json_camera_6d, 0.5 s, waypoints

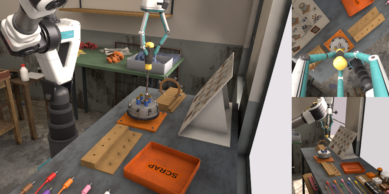R 12 -168 849, -7 92 39, -100 -7 -1, 26, tips 0 -20 199, 14 10 197, -18 11 199. Base. Camera 482, 4 -92 -40
{"arm": {"position": [0.012, -0.168, 0.849], "rotation": [-0.022, 0.387, -0.922, -0.997, -0.072, -0.007], "gripper": 0.026, "thumb": [0.000, -0.020, 0.199], "index": [0.014, 0.010, 0.197], "middle": [-0.018, 0.011, 0.199]}, "base": [0.000, 0.000, 0.000]}

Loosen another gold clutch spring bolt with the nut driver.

{"arm": {"position": [0.013, -0.168, 0.850], "rotation": [0.619, 0.329, -0.713, -0.784, 0.193, -0.590], "gripper": 0.012, "thumb": [-0.001, -0.001, 0.194], "index": [0.000, 0.003, 0.192], "middle": [0.010, -0.011, 0.186]}, "base": [0.000, -0.001, 0.000]}
